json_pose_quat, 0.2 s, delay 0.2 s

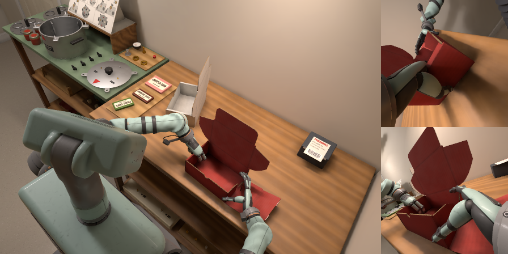R 463 -90 59, -5 96 -26, 98 10 17, 81, tips 1 -7 103, 21 110 90, 14 117 86. L 508 106 20, 21 -4 -98, 2 100 -4, 6, tips 14 -31 103, 17 -49 104, 3 -50 104. Base. Camera -64 -301 1005, 52 42 -75, 65 -76 4
{"right": {"position": [0.463, -0.090, 0.059], "rotation": [0.402, -0.492, -0.623, -0.456], "gripper": 0.081, "thumb": [0.001, -0.007, 0.103], "index": [0.021, 0.110, 0.090], "middle": [0.014, 0.117, 0.086]}, "left": {"position": [0.508, 0.106, 0.020], "rotation": [0.104, 0.006, 0.994, -0.019], "gripper": 0.006, "thumb": [0.014, -0.031, 0.103], "index": [0.017, -0.049, 0.104], "middle": [0.003, -0.050, 0.104]}, "base": [0.000, 0.000, 0.000]}

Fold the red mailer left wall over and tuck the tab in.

{"right": {"position": [0.463, -0.090, 0.058], "rotation": [0.409, -0.495, -0.618, -0.454], "thumb": [0.001, -0.005, 0.103], "index": [0.017, 0.111, 0.090], "middle": [0.010, 0.115, 0.088]}, "left": {"position": [0.507, 0.103, 0.005], "rotation": [0.139, 0.006, 0.990, -0.024], "gripper": 0.000, "thumb": [0.014, -0.039, 0.101], "index": [0.017, -0.047, 0.103], "middle": [0.003, -0.051, 0.104]}}
